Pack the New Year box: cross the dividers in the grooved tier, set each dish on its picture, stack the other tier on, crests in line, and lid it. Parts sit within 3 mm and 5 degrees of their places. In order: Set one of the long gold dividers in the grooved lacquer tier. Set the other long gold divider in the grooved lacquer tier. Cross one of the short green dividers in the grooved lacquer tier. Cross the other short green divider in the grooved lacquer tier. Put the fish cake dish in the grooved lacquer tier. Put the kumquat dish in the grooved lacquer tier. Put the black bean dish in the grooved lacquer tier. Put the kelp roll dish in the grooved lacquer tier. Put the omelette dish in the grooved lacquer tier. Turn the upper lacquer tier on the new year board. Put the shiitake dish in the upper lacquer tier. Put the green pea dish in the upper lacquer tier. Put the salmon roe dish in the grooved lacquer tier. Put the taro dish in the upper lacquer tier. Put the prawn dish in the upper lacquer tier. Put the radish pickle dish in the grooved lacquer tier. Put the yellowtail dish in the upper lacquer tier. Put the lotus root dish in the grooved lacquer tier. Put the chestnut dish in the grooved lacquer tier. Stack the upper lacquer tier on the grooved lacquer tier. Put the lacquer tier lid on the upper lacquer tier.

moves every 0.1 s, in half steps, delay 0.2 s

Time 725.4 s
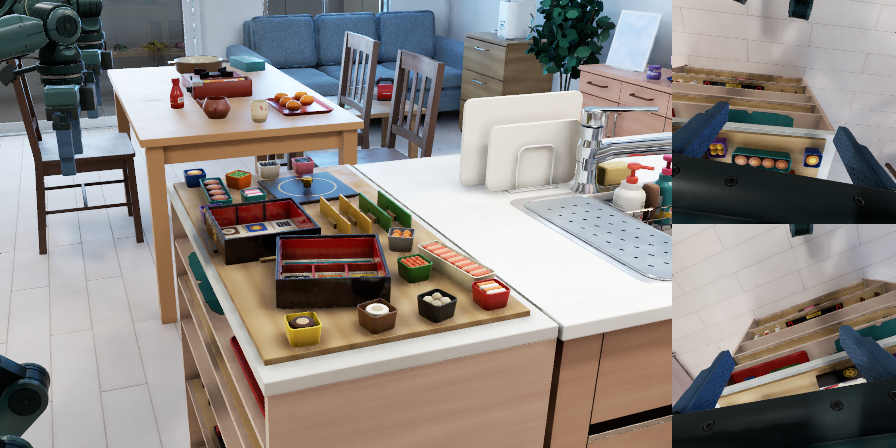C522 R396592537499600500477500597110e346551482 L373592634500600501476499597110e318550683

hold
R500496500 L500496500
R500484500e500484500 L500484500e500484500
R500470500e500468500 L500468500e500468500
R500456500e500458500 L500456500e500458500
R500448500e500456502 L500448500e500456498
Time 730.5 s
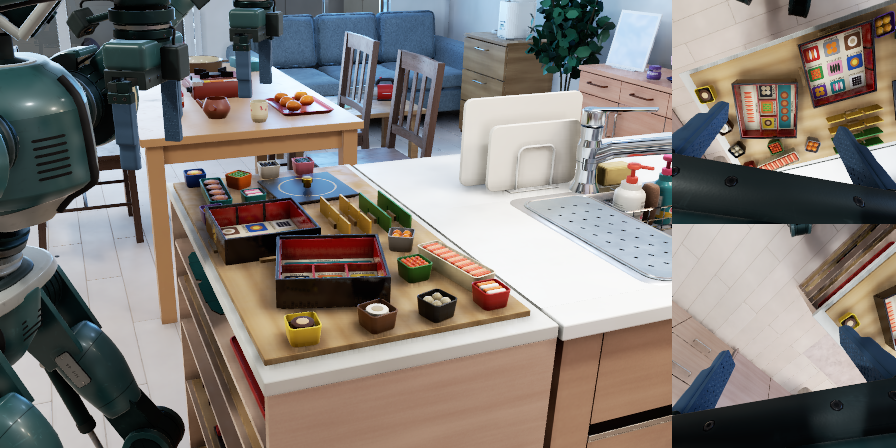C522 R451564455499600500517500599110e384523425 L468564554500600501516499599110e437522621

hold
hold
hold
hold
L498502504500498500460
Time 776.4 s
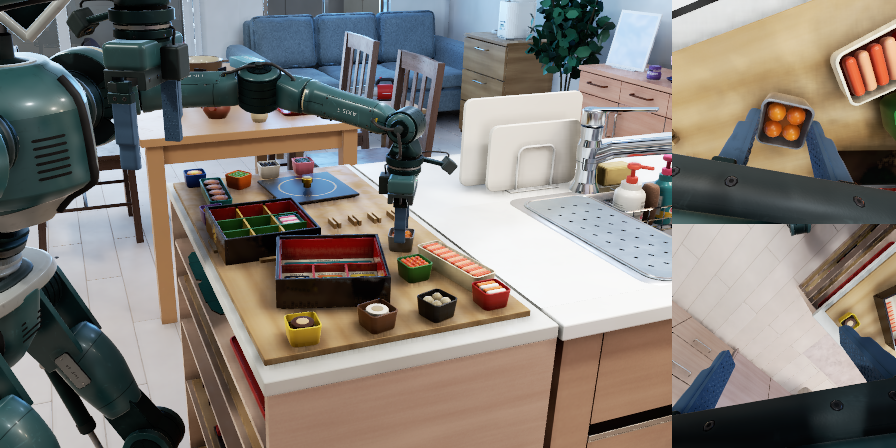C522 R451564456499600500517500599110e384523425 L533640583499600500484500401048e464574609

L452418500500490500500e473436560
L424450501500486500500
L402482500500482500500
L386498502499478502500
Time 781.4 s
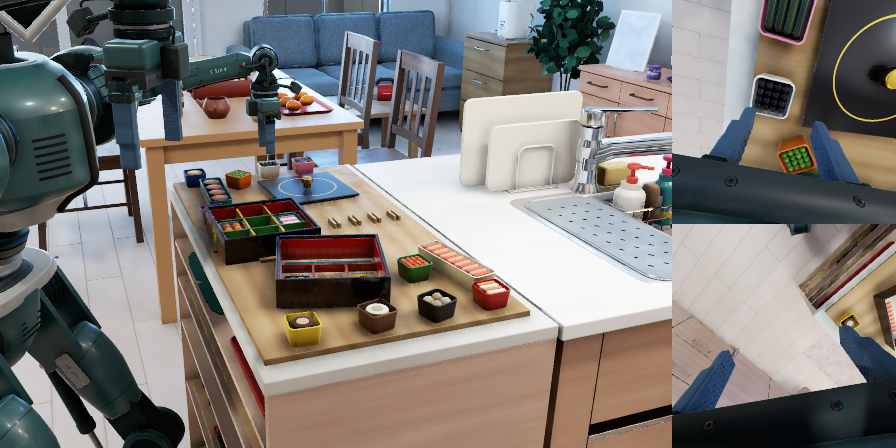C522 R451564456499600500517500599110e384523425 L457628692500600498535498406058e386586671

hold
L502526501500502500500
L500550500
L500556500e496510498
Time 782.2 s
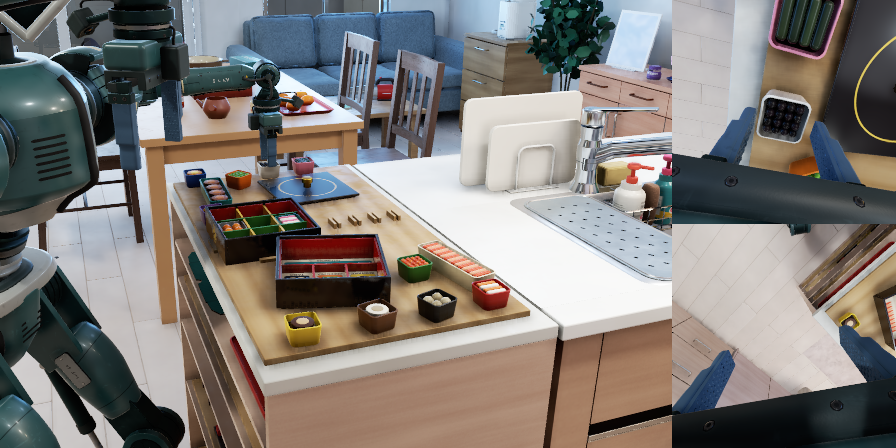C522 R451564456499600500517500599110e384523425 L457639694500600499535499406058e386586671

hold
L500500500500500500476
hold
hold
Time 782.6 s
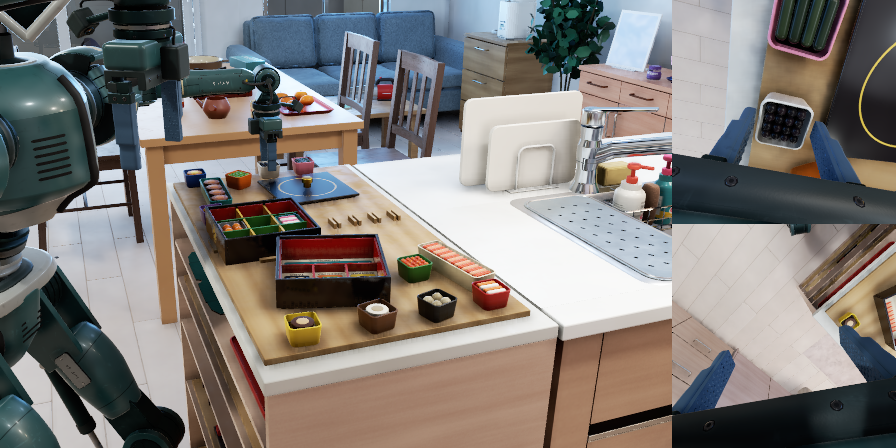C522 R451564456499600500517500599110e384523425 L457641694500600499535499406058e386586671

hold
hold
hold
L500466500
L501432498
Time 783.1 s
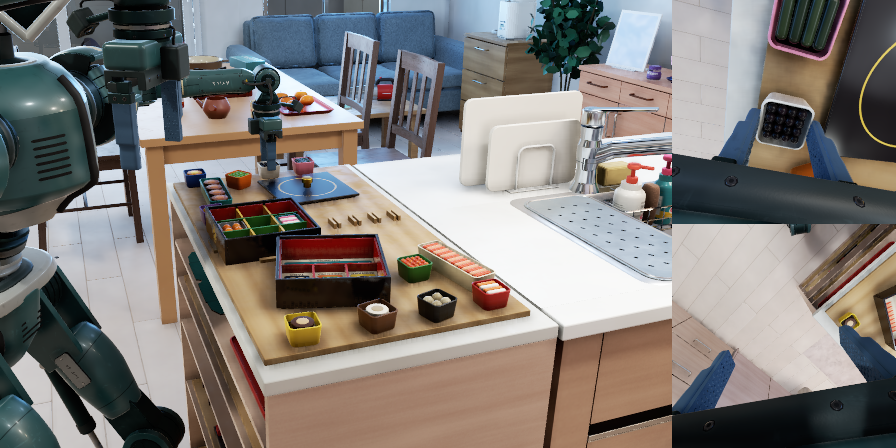C522 R451564456499600500517500599110e384523425 L457641694500600499535499406048e386586671

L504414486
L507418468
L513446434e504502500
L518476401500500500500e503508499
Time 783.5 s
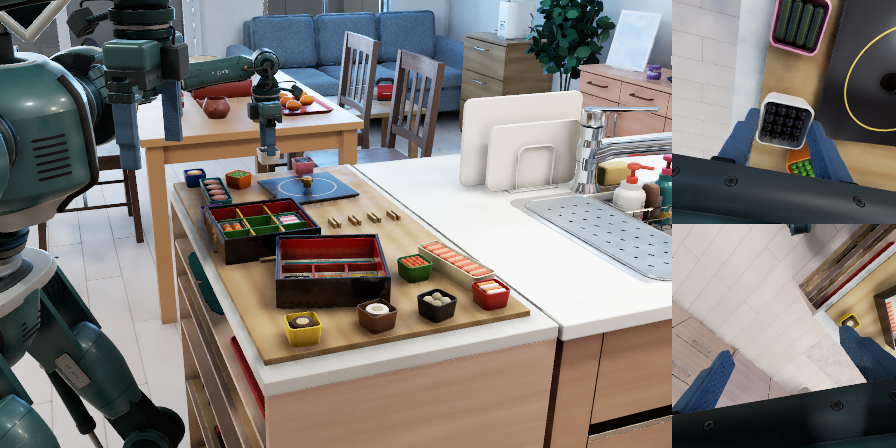C522 R451564456499600500517500599110e384523425 L458629693500600499535499406050e387585671

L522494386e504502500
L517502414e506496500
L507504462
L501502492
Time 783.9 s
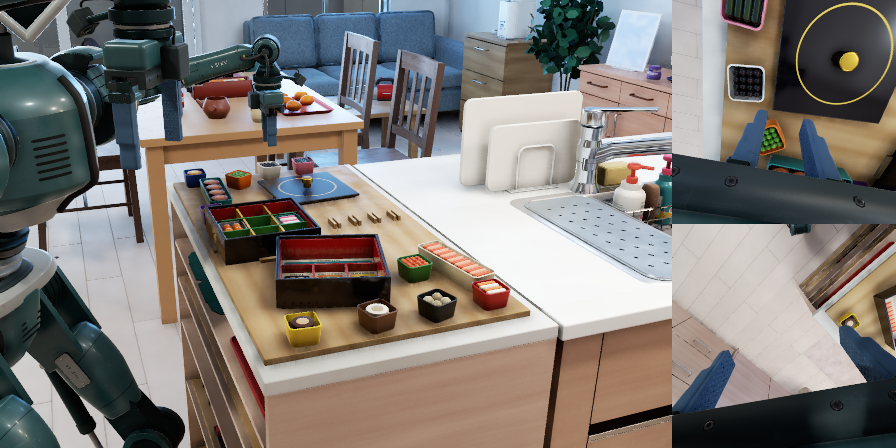C522 R451564456499600500517500599110e384523425 L461621675500600500534500406034e388585671

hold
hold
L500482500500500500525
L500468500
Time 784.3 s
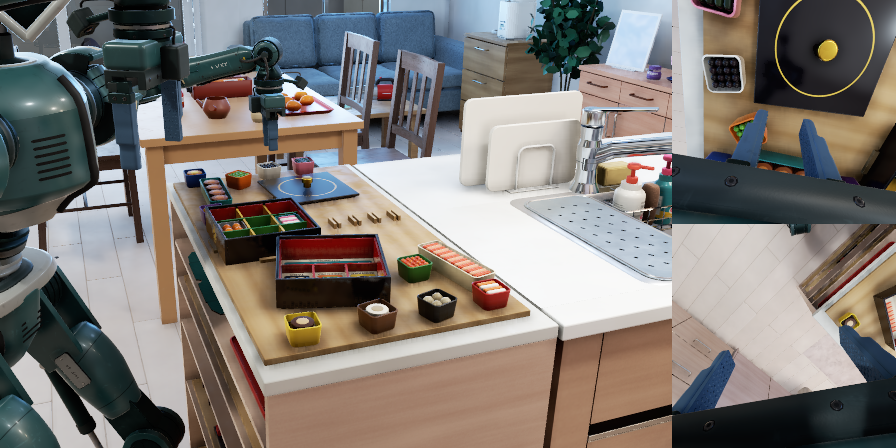C522 R451564456499600500517500599110e384523425 L461621670500600500534500406034e389585671

L500474500
L500492500
hold
hold
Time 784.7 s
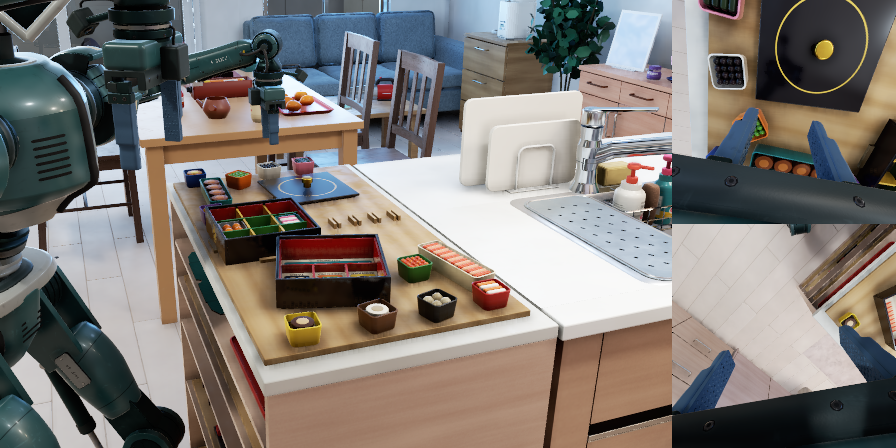C522 R451564455499600500517500599110e384523425 L461617670500600500534500406057e390584671

hold
hold
L495514526500492500500
L488528554500484500500
L484540574499480502500
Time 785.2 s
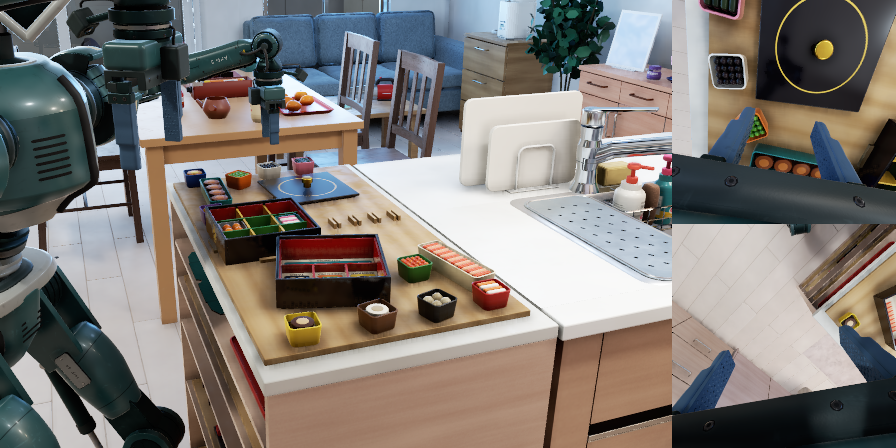C522 R451564455499600500517500599110e384523425 L461617670500600500534500406059e390584671

L484544580500478500500e492512499
L486538570502480501500
L488528554502484501500
L494516530
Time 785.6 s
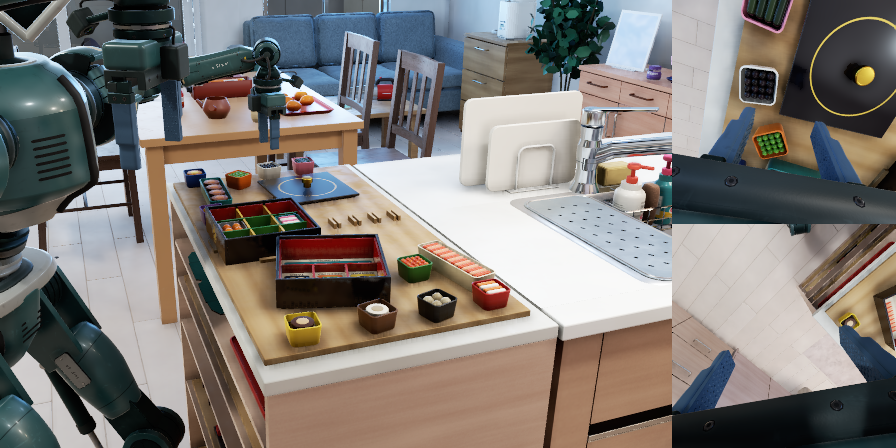C522 R451564456499600500517500599110e384523425 L459625684499600499547499412059e387585671

hold
hold
hold
L501524498501498498500
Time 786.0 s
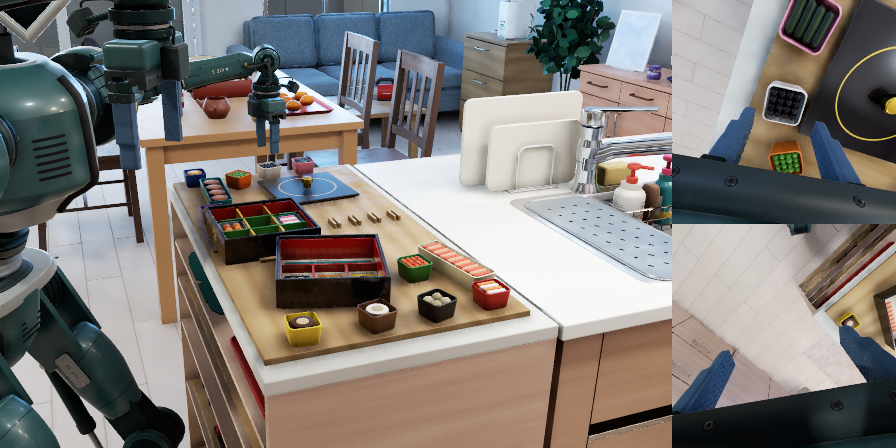C522 R451564456499600500517500599110e384523425 L458629691499600499553500415059e387586671

L501548498
L500556500
L500546500
L500528500
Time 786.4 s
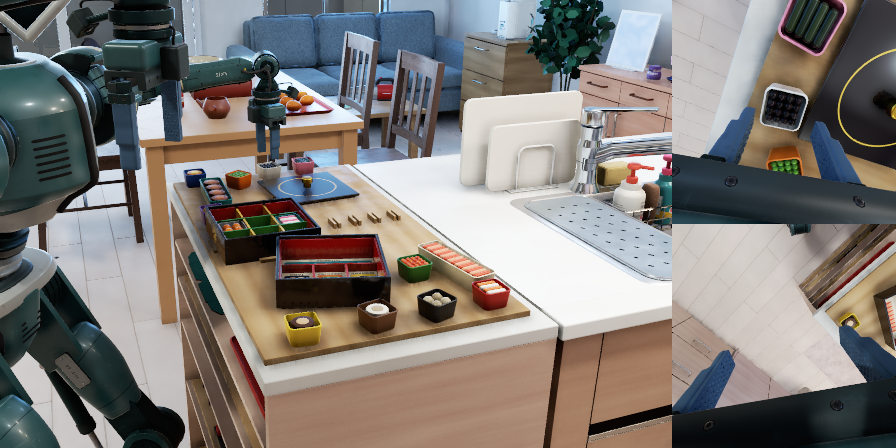C522 R451564455499600500517500599110e384523425 L458634691500600500554500416059e386586671

L500512500
hold
hold
L500500500498500499475
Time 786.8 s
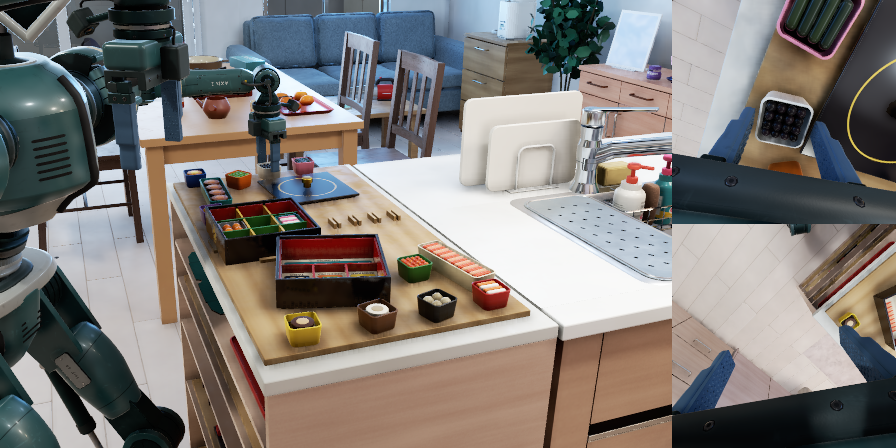C522 R451564456499600500517500599110e384523425 L458640691500600500554500416059e385586671

hold
L500500500500500500500
hold
hold
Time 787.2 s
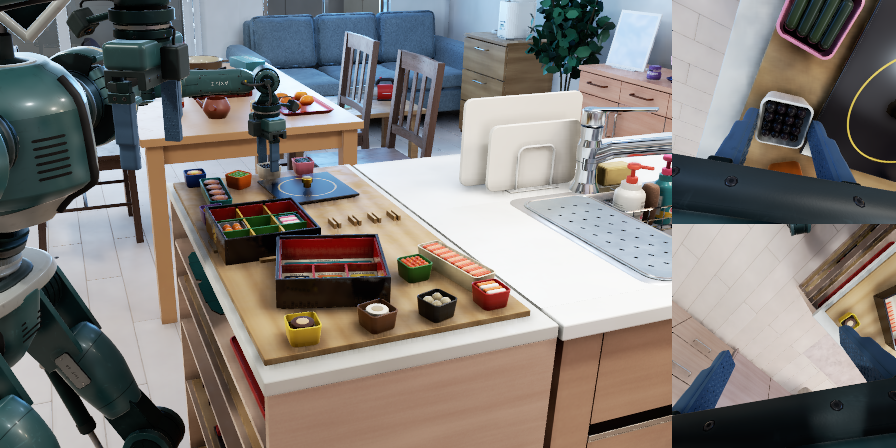C522 R451564456499600500517500599110e384523425 L458640691500600499554499416049e385586671

hold
hold
hold
L499498502
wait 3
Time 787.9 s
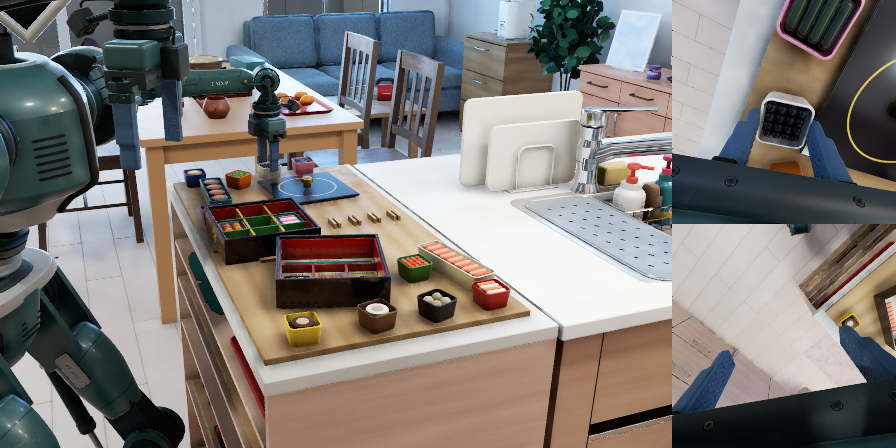C522 R451564456499600500517500599110e384523425 L458640691500600499554499416048e385586671

L500464500e504506500
L502426496
L506410476500502500500
L509418452500504500500
L517448418500506500500
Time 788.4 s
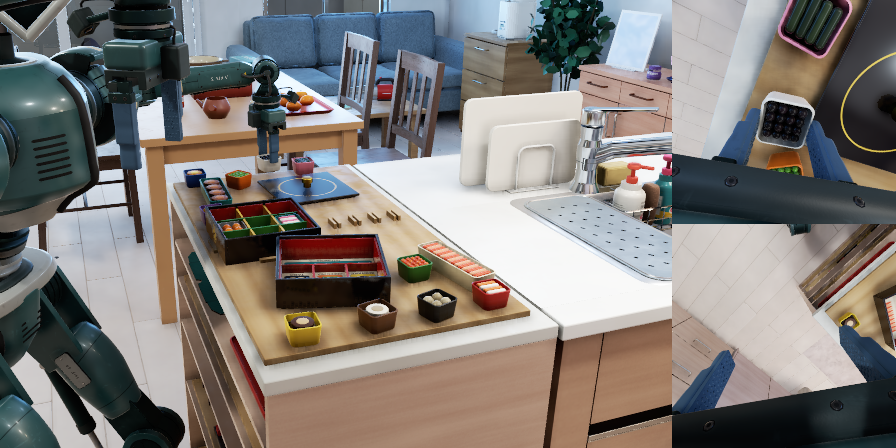C522 R451564456499600500517500599110e384523425 L458633691500600499554499416048e386586671

L523482388500508500500e511500500
L525500374500508500500e517496501
L524502369498510499500e528488501
L524504369497510501500e539478501
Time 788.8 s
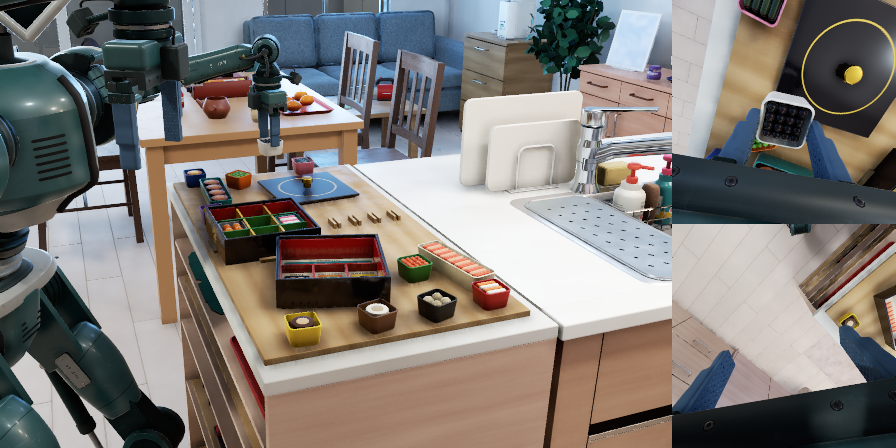C522 R451564456499600500517500599110e384523425 L461621675500600500550500414048e388585671

L525504367498508499500
L525502367498508499500
L525502367498510499500
L525504367498510499500
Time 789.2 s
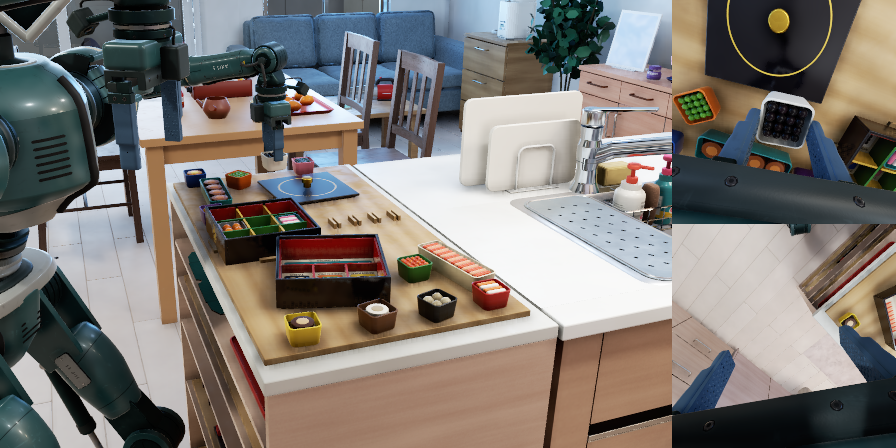C522 R451564456499600500517500599110e384523425 L465621647501600501545501410048e395581671

L525506374498510499500e584448475
L519516397498508499500
L514524426498504499500
L506520459
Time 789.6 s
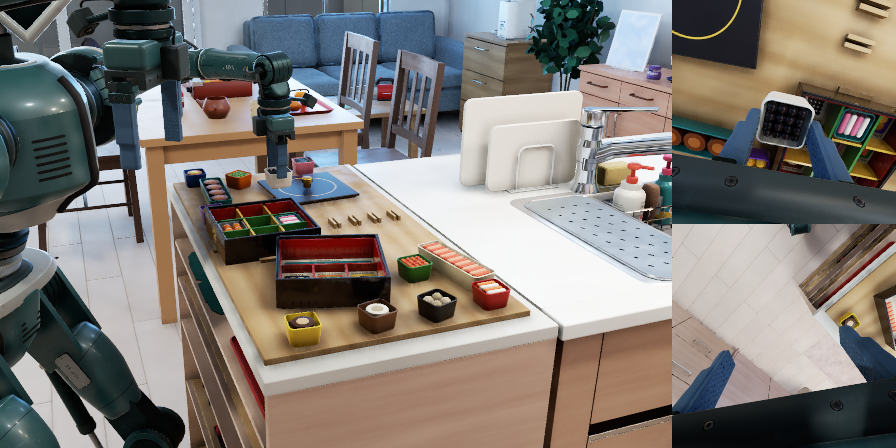C522 R451564456499600500517500599110e384523425 L470622620501600501538501407048e412571667

hold
hold
hold
L502528501
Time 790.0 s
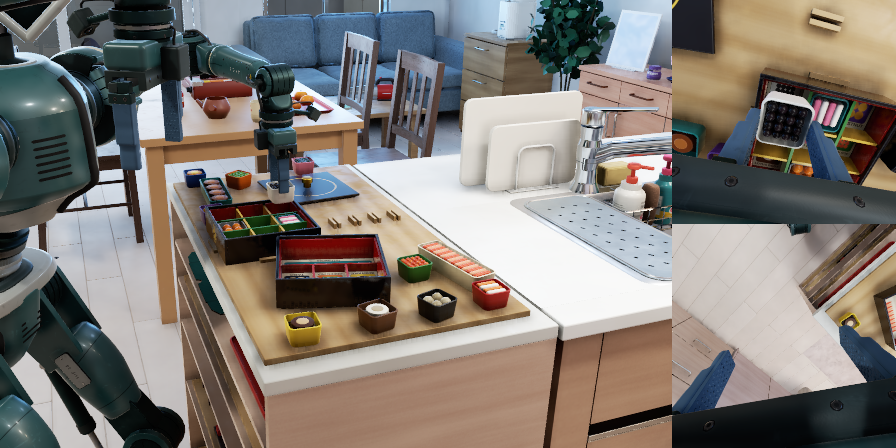C522 R451564456499600500517500599110e384523425 L472625610501600501536500407048e420567664

L501554498500502500500
L500542500
L500516500
hold
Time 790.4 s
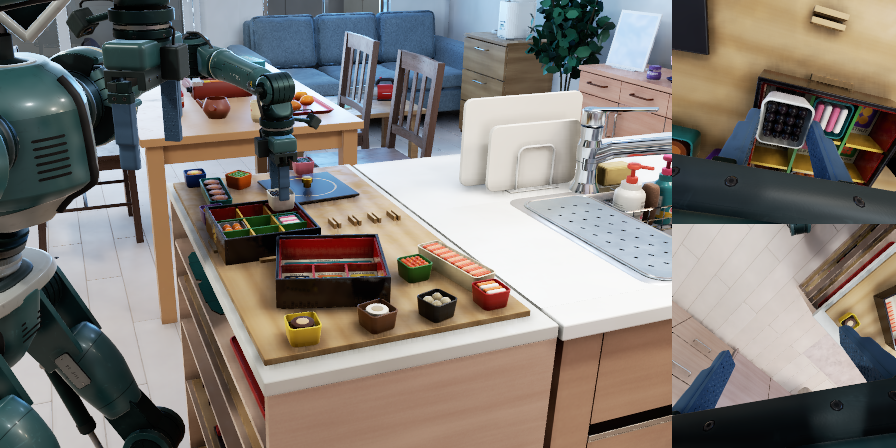C522 R451564455499600500517500599110e384523425 L472631610501600501536500407048e420568664

L500502500500500500510
hold
L500500500
hold
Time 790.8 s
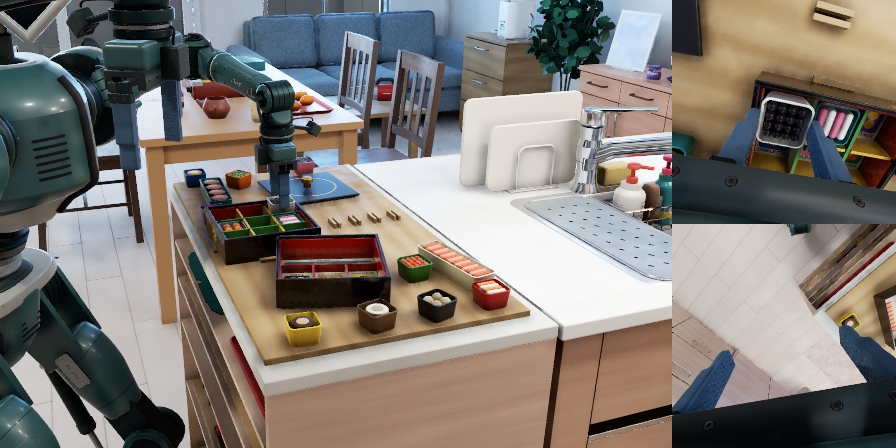C522 R451564455499600500517500599110e384523425 L472633610501600500535500406053e420568664

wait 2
L502470516
L503444538
L503456575
L504486608
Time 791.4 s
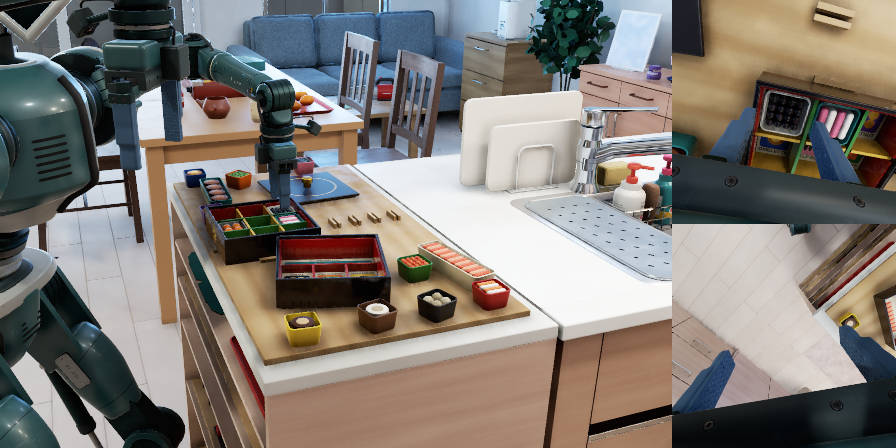C522 R451564455499600500517500599110e384523425 L472631611501600501535500406058e419568664

L506504626
L507506629
L507506629502500501500
L507504629
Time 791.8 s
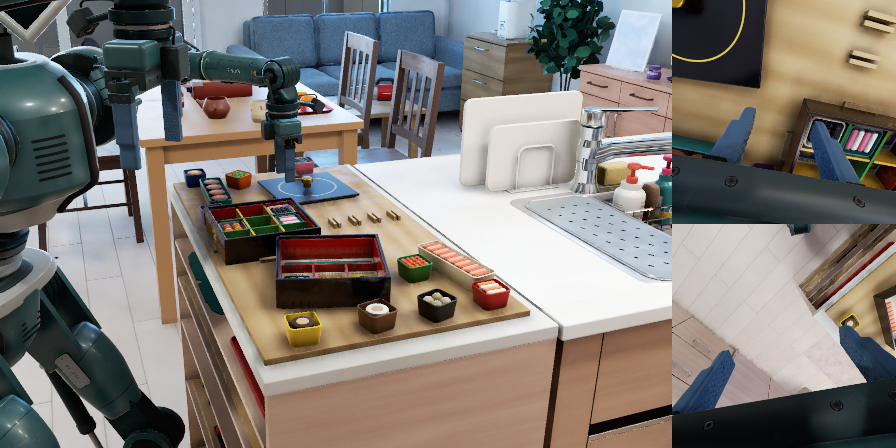C522 R451564456499600500517500599110e384523425 L473626631501600500535499406058e408574669

L507506629
L506506626502500501500
L506504626
L508504627502500501500
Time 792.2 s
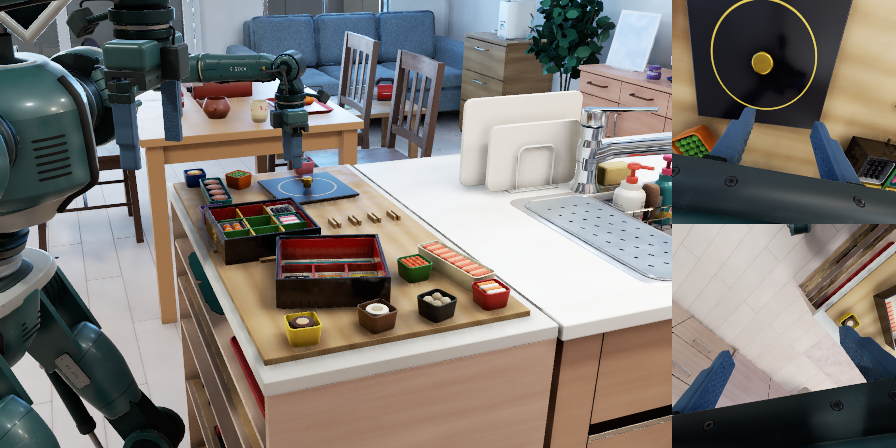C522 R451564456499600500517500599110e384523425 L475627658501600499535499406058e401577670

L508506627
L509504623502500501500
L507502607
Re500498500 L506502583e549476486
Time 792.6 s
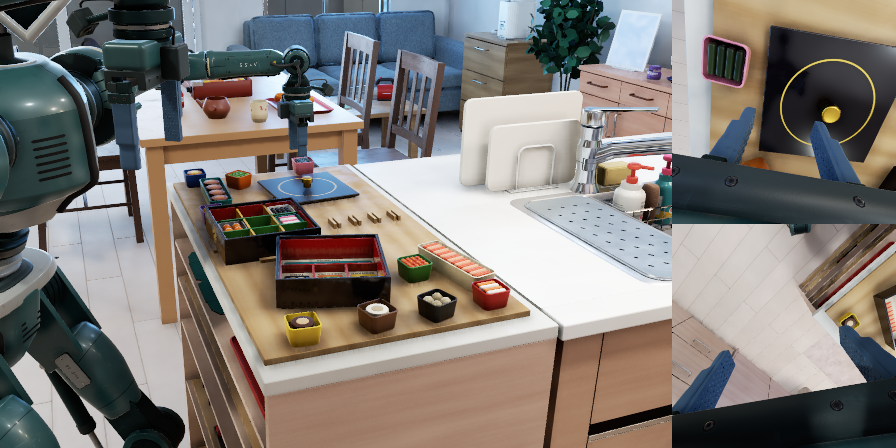C522 R451564456499600500517500599110e384523425 L477628685500600499535499407058e404576670

L506502548
hold
L501500503
hold
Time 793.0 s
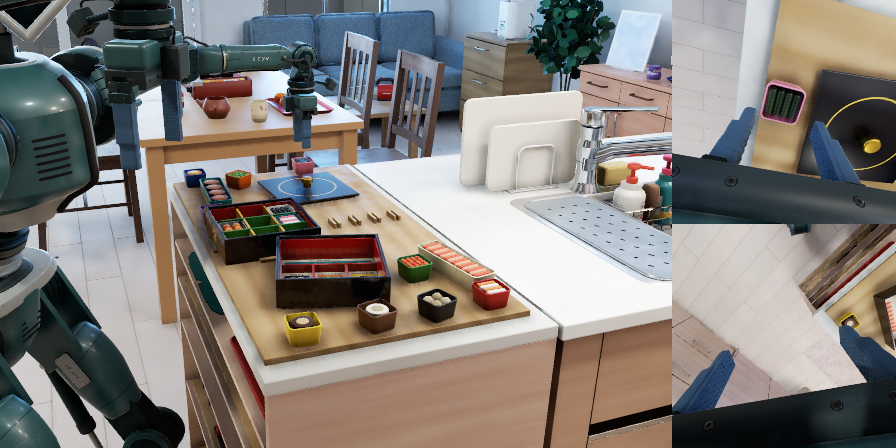C522 R451564456499600500517500599110e384523425 L478628703500600499535499407058e413572667

L500504500
L501526498500504500500
L499548497500506500500
L501556498
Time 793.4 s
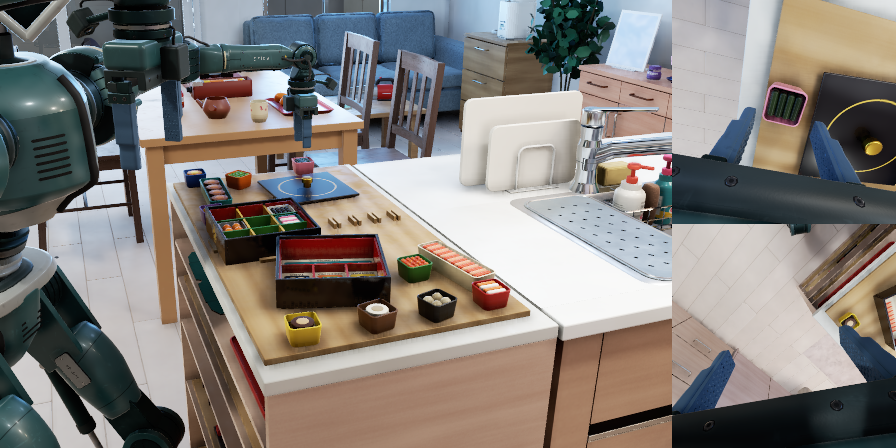C522 R451564456499600500517500599110e384523425 L478628703500600499535499406058e413572667

L500548500500502500500
L500528500
L500510500
hold
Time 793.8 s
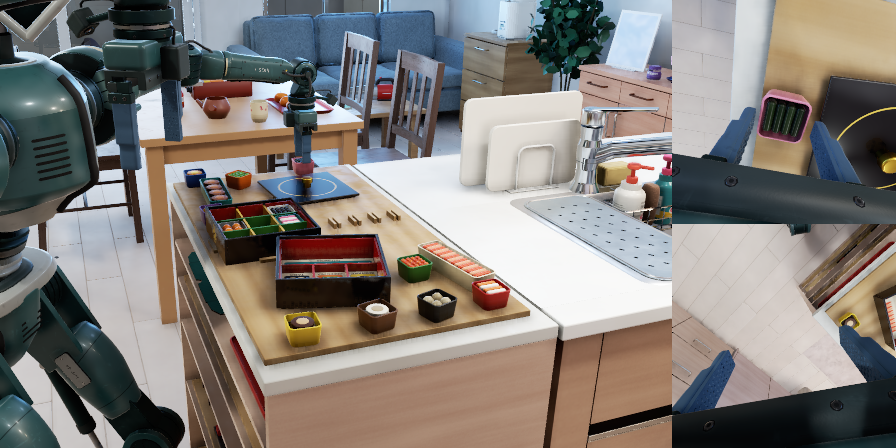C522 R451564456499600500517500599110e384523425 L478639703500600499533499405058e414573667

L500500500
L500500500500500500476
hold
hold
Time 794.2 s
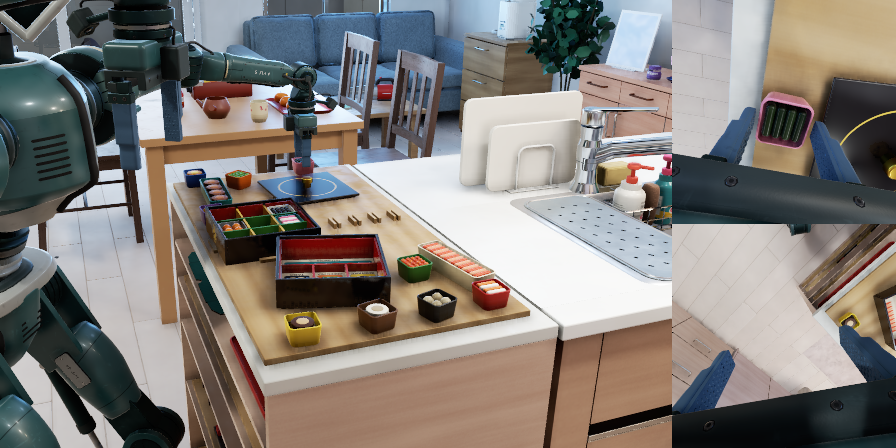C522 R451564456499600500517500599110e384523425 L478640703500600499532499405057e414573667

hold
hold
hold
L501462498
L502426496
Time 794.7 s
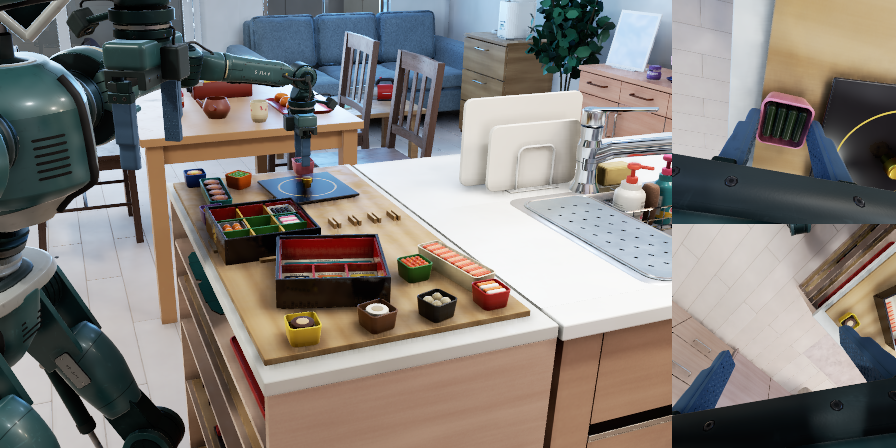C522 R451564456499600500517500599110e384523425 L478640703500600499532499405048e414573667

L497410477
L493420449
L491450414500498500500
L488482384
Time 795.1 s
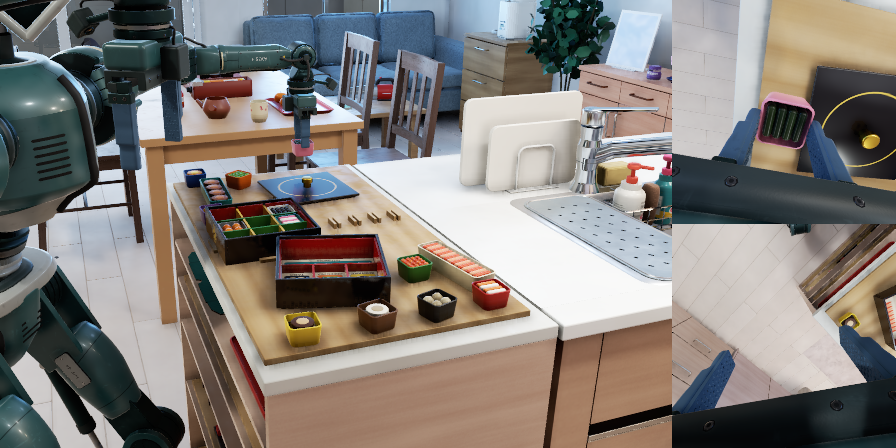C522 R451564455499600500517500599110e384523425 L478625700500600500532500405048e411572668

L485498370
L486502364
L484504363497498501500
L484504363e494508500
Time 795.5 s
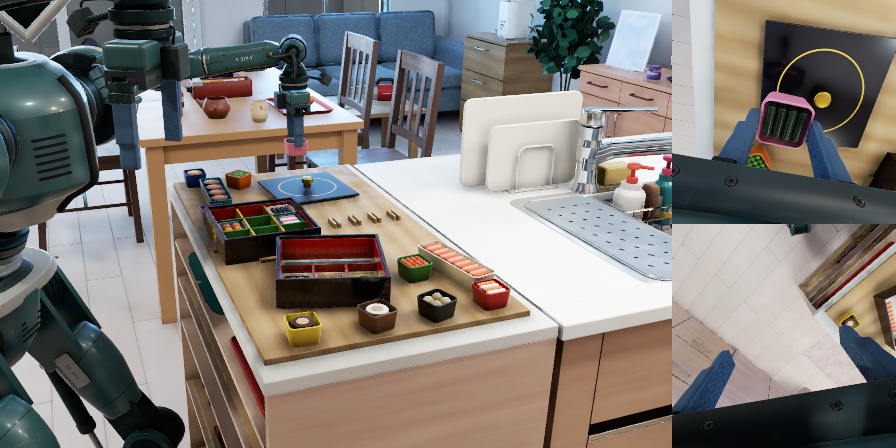C522 R451564456499600500517500599110e384523425 L475621676500600501533501406048e401577670

L486504364e505502498
L486502364498498499500
L484502363
L484504363
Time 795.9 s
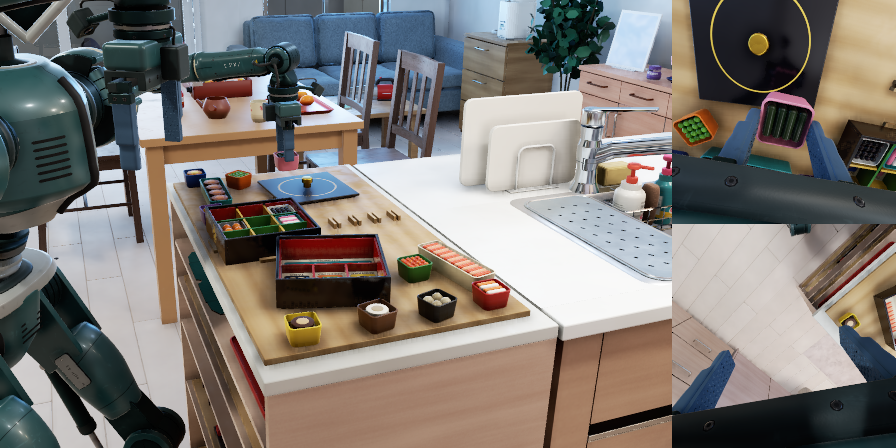C522 R451564456499600500517500599110e384523426 L471621647501600501534501406048e400578670

L484504363e559464484
L484504363e571452476
L483504360497498501500e580446469
L482506367
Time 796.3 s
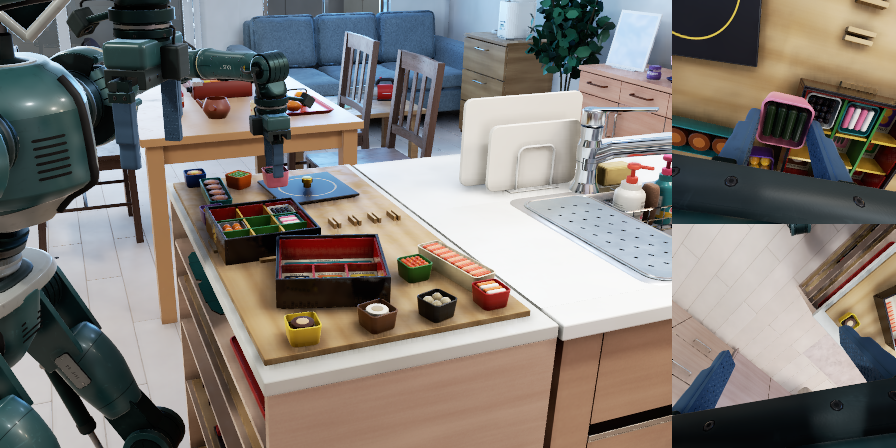C522 R451564456499600500517500599110e384523425 L468621619501600502535501406048e409573668

L485516392
L489526422
L492522458
hold
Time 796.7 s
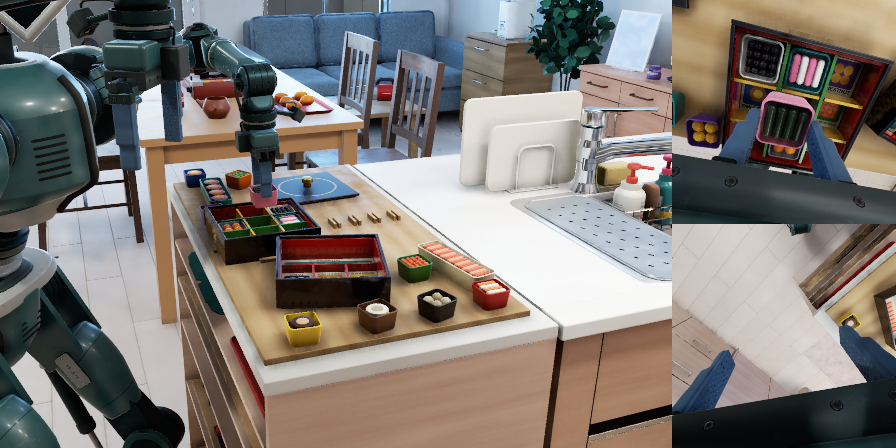C522 R451564455499600500517500599110e384523425 L464624594501600502536501407048e426562660

L499502497
hold
L500504500
L500520500
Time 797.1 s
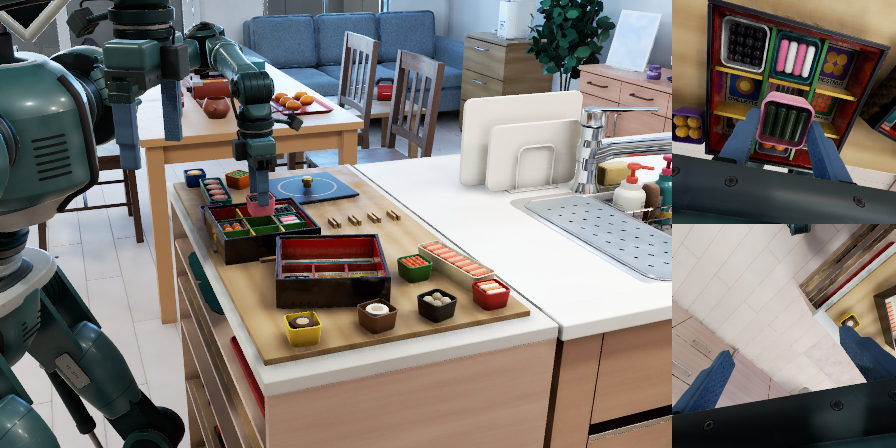C522 R451564456499600500517500599110e384523425 L464626591501600501536501407048e430562657

L500538500
L500546500
L500542500e509506493
L498526499
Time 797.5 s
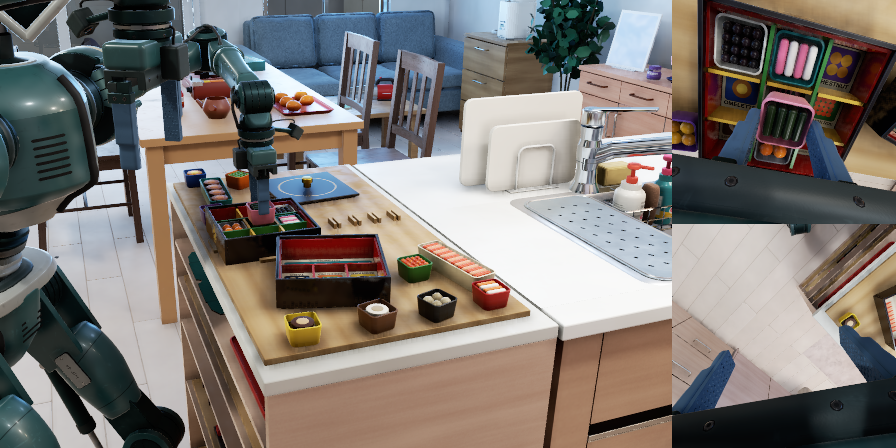C522 R451564456499600500517500599110e384523425 L464631591501600501536501407048e431563657

L500510500500500500510
hold
hold
hold
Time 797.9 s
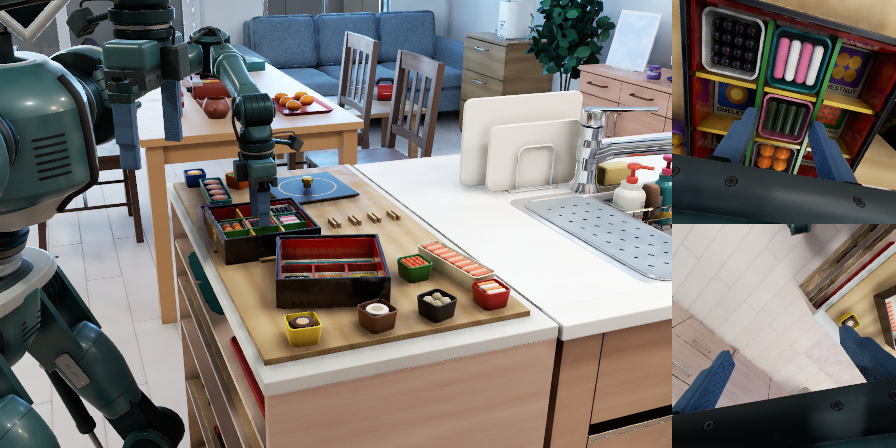C522 R451564455499600500517500599110e384523425 L464636591501600501536501407058e432564656

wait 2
L497468503
L492438514
L474446546
L454472578
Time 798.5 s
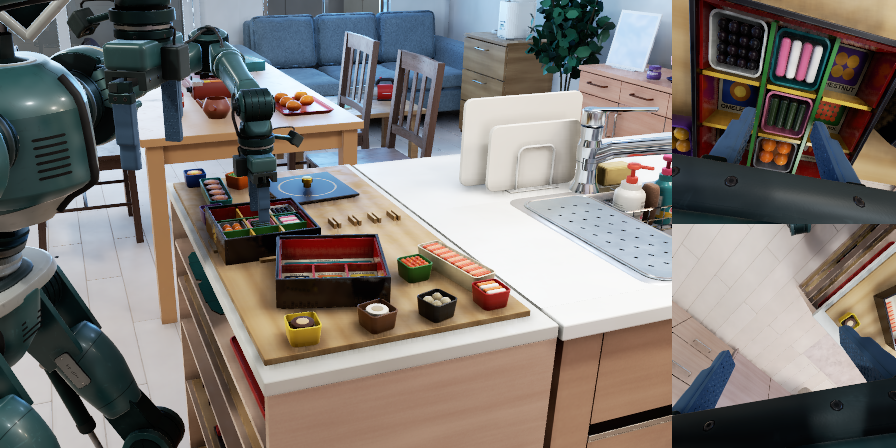C522 R451564455499600500517500599110e384523425 L463631592501600501536501407058e431563657

L443492600
L439502604
L438504606e356588528
L439504604e362590507
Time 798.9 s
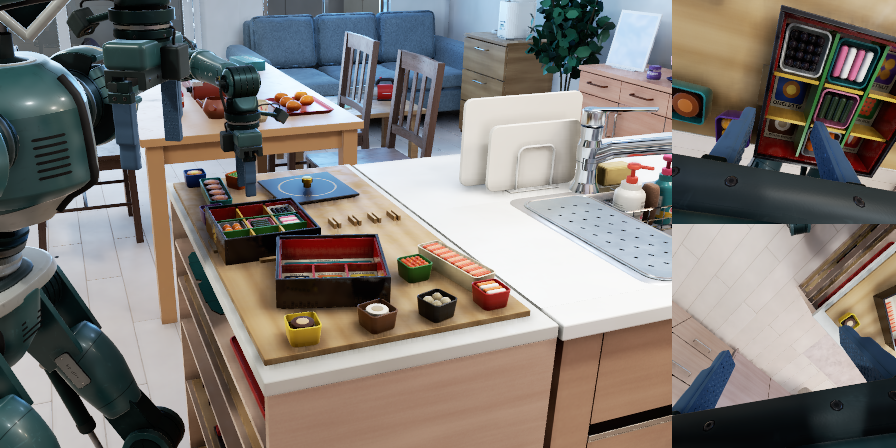C522 R451564456499600500517500599110e384523425 L454626609501600500536500407058e412570667

L439506604e367570492
L439506604e368532484
L436506606e371496476
L436504606501500503500e382466472
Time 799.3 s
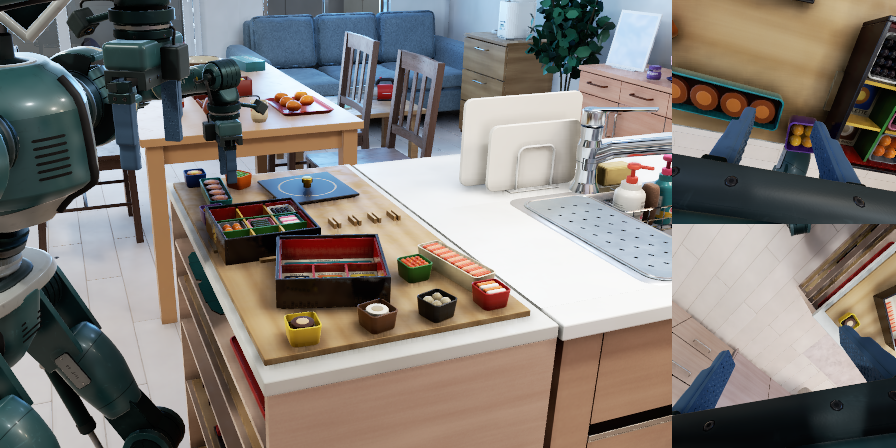C522 R451564456499600500517500599110e384523425 L441627631501600499535499407058e382588670

L435504607e395460467
L436504606e409458464
L436504606
L438502602
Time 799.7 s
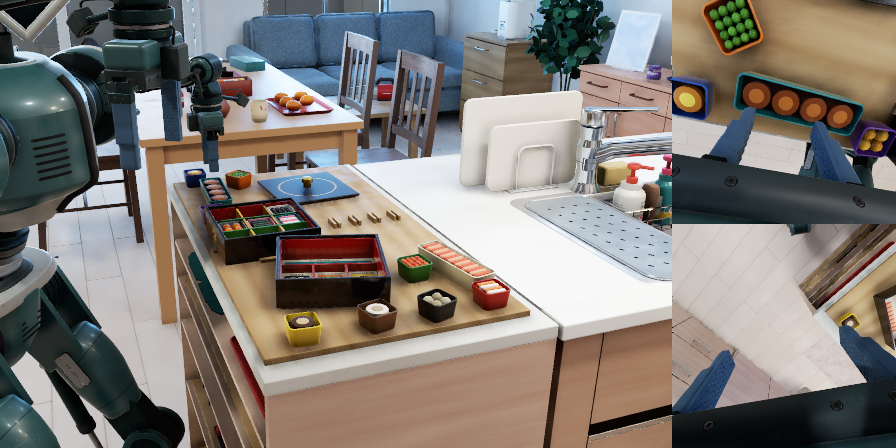C522 R451564455499600500517500599110e384523425 L428628653500600499536499407058e357584664

L448502587502500501500
L460502565
L477502538
hold
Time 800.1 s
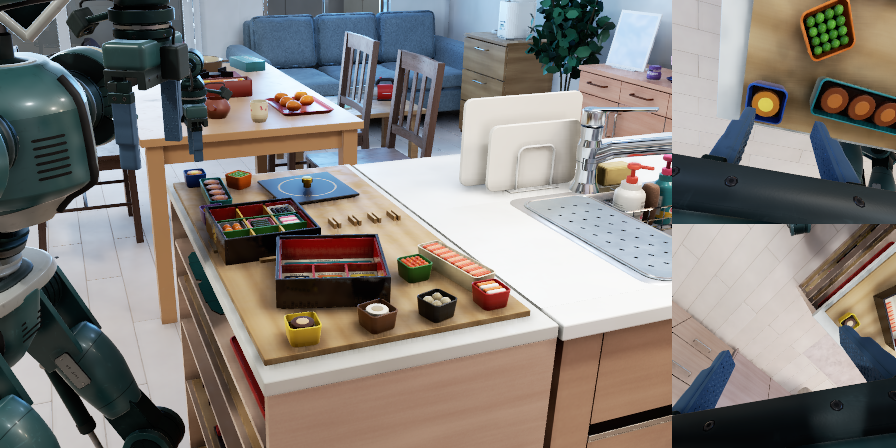C522 R451564456499600500517500599110e384523425 L416628673500600499535499406058e344580658

hold
hold
hold
L501524498e501514498
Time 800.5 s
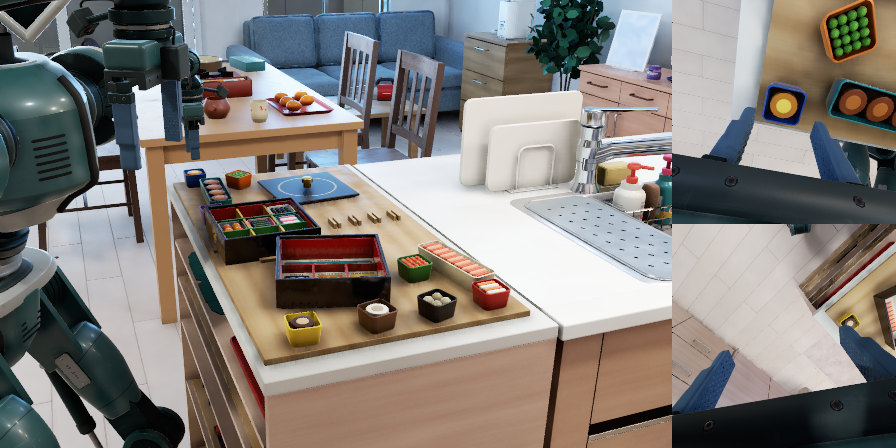C522 R451564455499600500517500599110e384523425 L414629676500600499535499407058e342580657

L501550498
L500556500
L497548501
L500528500
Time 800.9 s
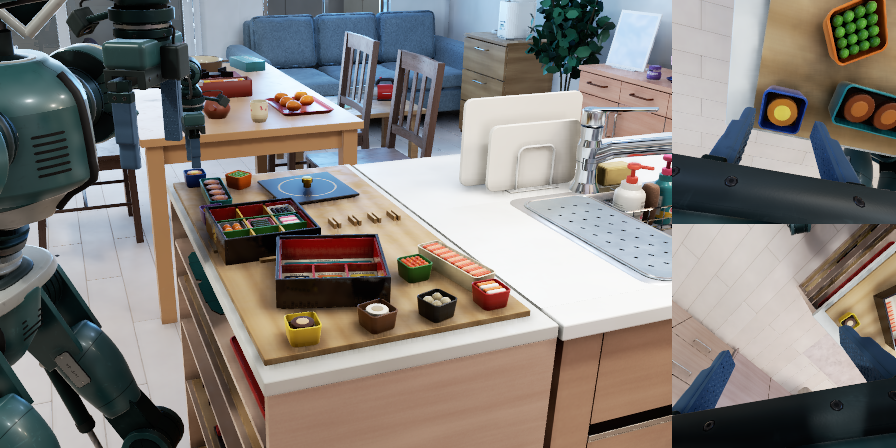C522 R451564456499600500517500599110e384522425 L415635676500600499535499406058e342581657

L500512500
hold
hold
L500500500500500500476
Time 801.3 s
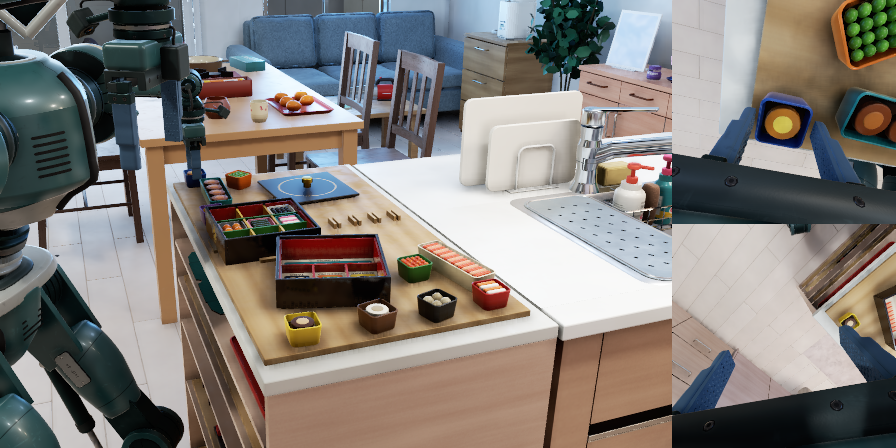C522 R451564455499600500517500599110e384522425 L415641676500600499535499407058e342582656

hold
hold
hold
hold
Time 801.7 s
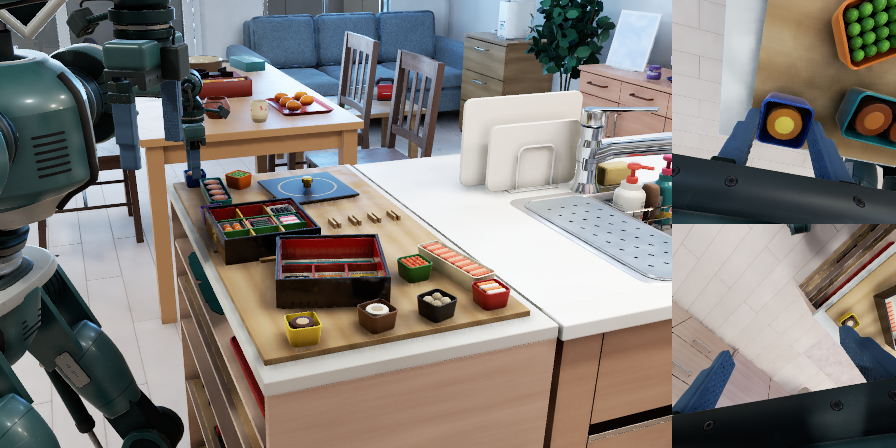C522 R451564455499600500517500599110e384522425 L415641676500600499536499407049e342582656

hold
L500462500
L503424497500502500500e503486503
L513410479500512500500e510484508
L526416459500524500500e523484516
